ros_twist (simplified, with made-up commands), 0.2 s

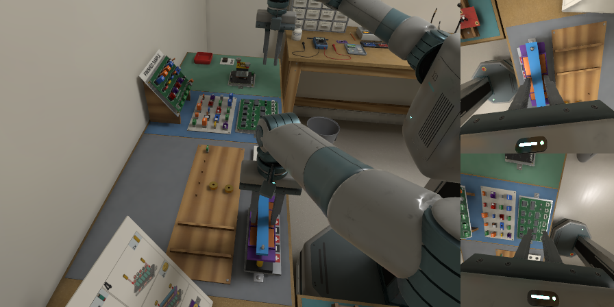R 557 -317 235, 1 1 -100, -100 -7 -1, 28. L 515 272 94, 0 0 -100, 100 7 0, 37. Base. Camera 539 695 669, 11 -74 -67, -98 -17 3

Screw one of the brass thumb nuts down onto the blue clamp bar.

right_twist: {linear: {x: 0.000, y: 0.000, z: 0.000}, angular: {x: 0.00, y: 0.00, z: 0.00}}
right_gripper: {position: 0.028}
left_twist: {linear: {x: -0.002, y: 0.001, z: 0.040}, angular: {x: 0.00, y: 0.00, z: 0.00}}
left_gripper: {position: 0.037}
cmd_vel: {linear: {x: 0.000, y: 0.000}, angular: {z: 0.00}}
